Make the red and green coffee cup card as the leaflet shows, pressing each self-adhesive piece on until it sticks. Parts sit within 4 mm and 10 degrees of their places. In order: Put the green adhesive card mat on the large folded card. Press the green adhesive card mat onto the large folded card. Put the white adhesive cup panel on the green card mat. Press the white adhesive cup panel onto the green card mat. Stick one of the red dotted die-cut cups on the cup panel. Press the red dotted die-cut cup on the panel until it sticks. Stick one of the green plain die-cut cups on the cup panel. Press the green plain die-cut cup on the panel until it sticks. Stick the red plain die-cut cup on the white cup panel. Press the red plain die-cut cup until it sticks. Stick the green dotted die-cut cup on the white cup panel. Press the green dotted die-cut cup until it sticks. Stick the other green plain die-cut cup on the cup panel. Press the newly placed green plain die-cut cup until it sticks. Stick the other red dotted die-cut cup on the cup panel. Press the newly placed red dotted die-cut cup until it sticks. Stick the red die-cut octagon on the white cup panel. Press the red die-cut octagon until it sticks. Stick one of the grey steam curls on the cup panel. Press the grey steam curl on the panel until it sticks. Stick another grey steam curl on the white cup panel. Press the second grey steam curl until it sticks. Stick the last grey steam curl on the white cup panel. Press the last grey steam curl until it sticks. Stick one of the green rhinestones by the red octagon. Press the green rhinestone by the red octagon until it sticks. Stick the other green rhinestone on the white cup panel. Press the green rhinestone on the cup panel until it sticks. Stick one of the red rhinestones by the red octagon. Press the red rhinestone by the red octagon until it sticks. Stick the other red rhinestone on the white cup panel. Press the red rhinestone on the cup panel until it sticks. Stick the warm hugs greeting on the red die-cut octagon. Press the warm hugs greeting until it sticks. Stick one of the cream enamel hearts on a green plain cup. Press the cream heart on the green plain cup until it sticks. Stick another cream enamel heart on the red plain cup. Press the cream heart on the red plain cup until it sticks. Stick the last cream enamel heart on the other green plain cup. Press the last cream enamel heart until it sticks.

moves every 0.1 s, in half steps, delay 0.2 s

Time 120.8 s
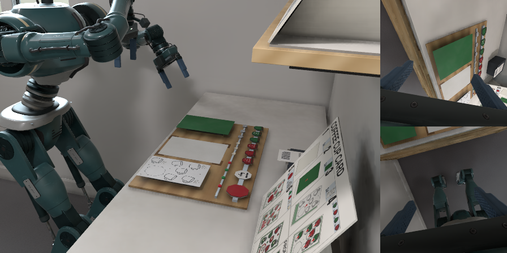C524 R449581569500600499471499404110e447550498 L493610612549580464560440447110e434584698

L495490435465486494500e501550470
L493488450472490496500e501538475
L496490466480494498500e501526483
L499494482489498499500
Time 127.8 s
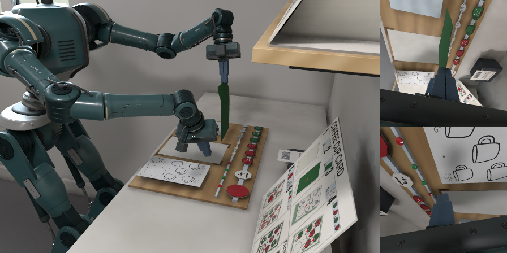C524 R519634502534586538407524527000e427582469 L534593560507592463594482472000e481576624

L468526476
L456526495e490544516
L453528504e488548522
L454528508e489544524
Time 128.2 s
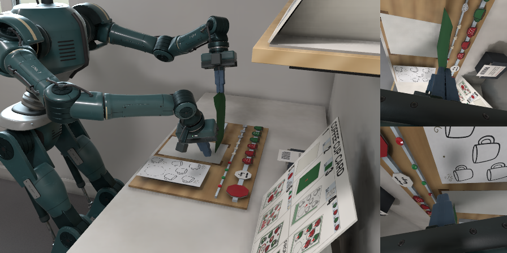C524 R519634502534586538407524527000e427582469 L528598547507592463594481472000e480578619

L466526504
L480524498
L488514481
L490504467
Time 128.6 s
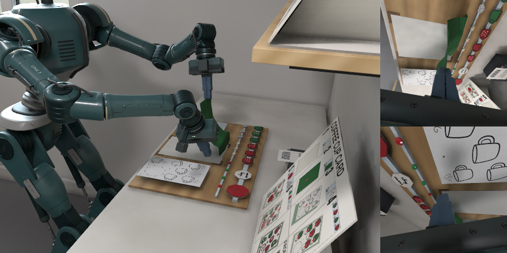C524 R519634502533586538407524527000e427582469 L519604548508592463594481472000e477587623

L494500475
L496500489
hold
hold
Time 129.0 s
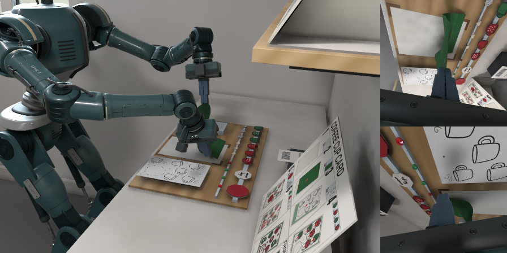C524 R519634502534586538407524527000e427582469 L517606543507592463594481472000e477588620

hold
L499500482
L496500466
L495498470
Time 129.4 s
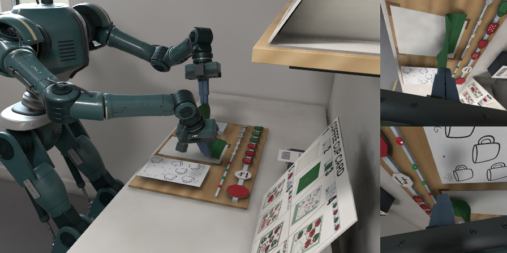C524 R519634502534586538407524527000e427582469 L517606543507592463594481472000e477588620

L498498486
hold
L500500500
hold
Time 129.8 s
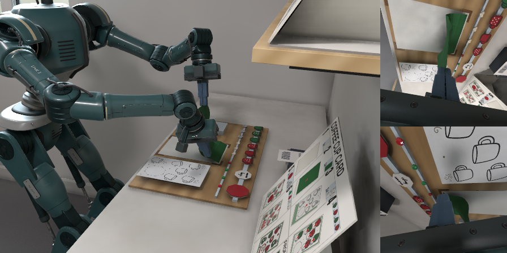C524 R519634502534586538407524527000e427582469 L516605537507593463594481472000e477586615

hold
L500500513
L500502521
L499502509
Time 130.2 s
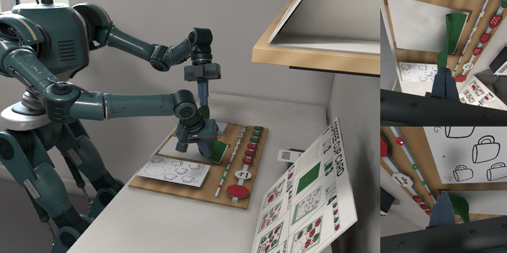C524 R519634502534586538407524527000e427582469 L516605537507592463594481472000e477586615

L497500490
L495500485
L497500490
hold
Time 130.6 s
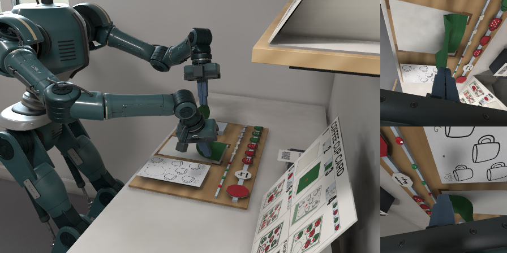C524 R519634502534586538407524527000e427582469 L516605539507592462594481472000e477587617

hold
hold
L501500510
L501500518
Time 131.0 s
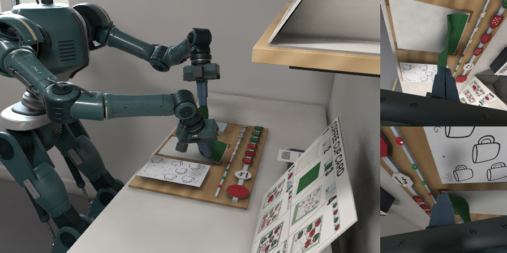C524 R519634502534586538407524527000e427582469 L515606537507592463594481472000e477586616

L499500509
L498500492
L495498485
L497500490
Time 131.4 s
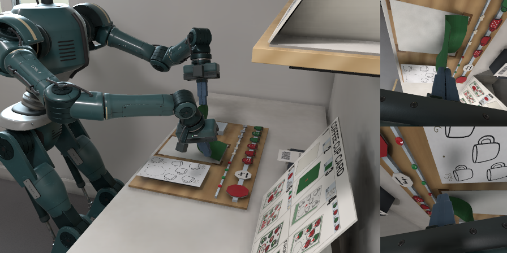C524 R519634502534586538407524527000e427582469 L515606540507592462594481472000e477587618

hold
hold
L500500500
hold
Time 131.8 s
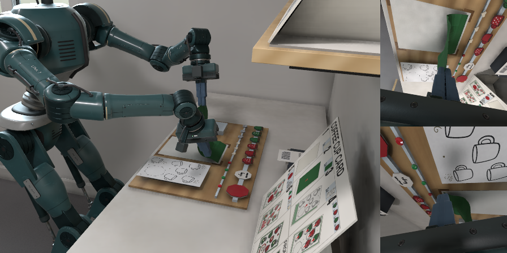C524 R519634502534586538407524527000e427582469 L515605537507592463594481472000e477587616

L500502500
L496512501
L492522502
L490522503499500498500e491522505
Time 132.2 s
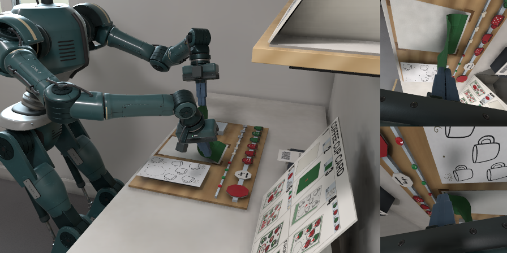C524 R519634502534586538407524527000e427582469 L515606537507592463594481472000e477587616

L490514503
L492510502499500498500
L496508501
L496508501
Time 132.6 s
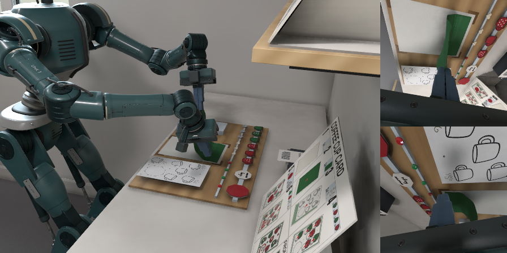C524 R519633502534586538407524527000e427581469 L513610538508592462594481472000e475590618

hold
R500500500 L498502501
hold
hold
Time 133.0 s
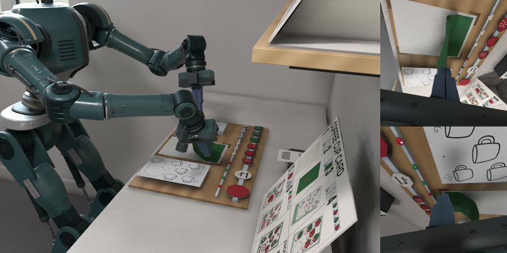C524 R519634502534586538407524527000e427581469 L512611538509592462594480472000e475592618

hold
L487512504498500492500
L471526509495500483500
L462538512492500475500
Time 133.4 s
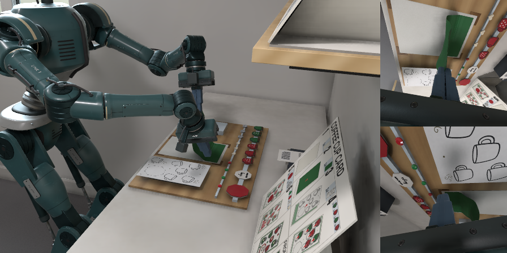C524 R519634502534586538407524527000e427581469 L512611538508592462594480472000e475592619

L458542513491500471500
L457544511491500469500
L463542509491500471500
L476526505494502481500
